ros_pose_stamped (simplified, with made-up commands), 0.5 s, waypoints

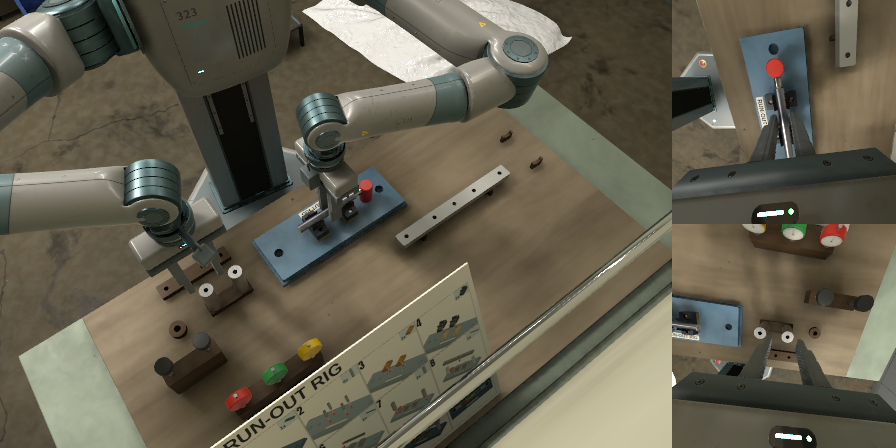R 501 -218 142, 0 0 -100, 16 -99 0, 45. L 444 50 73, 0 0 -100, 99 15 0, 23. Base. Camera 959 -162 977, -46 20 -87, 45 89 -4
right_pose: {position: {x: 0.5009, y: -0.2184, z: 0.1420}, orientation: {x: -0.997, y: -0.079, z: -0.001, w: 0.001}}
right_gripper: {position: 0.0449}
left_pose: {position: {x: 0.4444, y: 0.0502, z: 0.0731}, orientation: {x: -0.651, y: -0.759, z: -0.002, w: 0.000}}
left_gripper: {position: 0.0232}
base: {forward: 0.0000, left: 0.0000, turn_left: 0.000}

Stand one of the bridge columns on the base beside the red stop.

right_pose: {position: {x: 0.4931, y: -0.1718, z: 0.1380}, orientation: {x: -0.997, y: -0.075, z: 0.001, w: -0.001}}
left_pose: {position: {x: 0.4445, y: 0.0614, z: 0.1081}, orientation: {x: -0.650, y: -0.760, z: -0.002, w: 0.000}}
left_gripper: {position: 0.0305}
base: {forward: -0.0001, left: 0.0002, turn_left: 0.001}
